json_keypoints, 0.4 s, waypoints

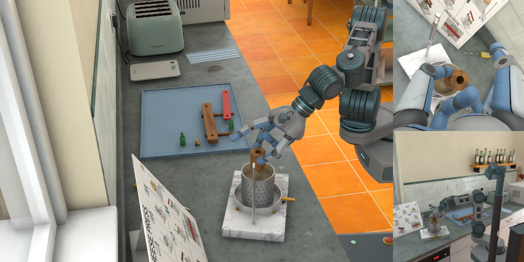R 545 336 1106, 66 10 -74, 16 -99 1, 36, tips 0 -29 159, 93 0 157, 0 27 159, 23 0 98. Base. Camera 664 1515 1927, 4 -85 -53, -100 -1 -6
{"arm": {"points": [465.0, 323.9, 1194.6, 540.0, 364.0, 1105.4, 549.1, 308.6, 1105.8], "thumb": [0.0, -28.6, 159.2], "index": [93.4, 0.0, 157.2], "middle": [0.0, 26.5, 158.8], "ring": [23.4, 0.0, 98.0]}, "base": [0.0, 0.0, 0.000]}

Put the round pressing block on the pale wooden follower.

{"arm": {"points": [464.9, 323.9, 1169.7, 542.2, 357.6, 1081.8, 546.2, 316.2, 1079.3], "thumb": [0.0, -17.3, 154.0], "index": [93.5, 0.0, 157.2], "middle": [0.0, 11.7, 152.4], "ring": [23.3, 0.0, 98.4]}}
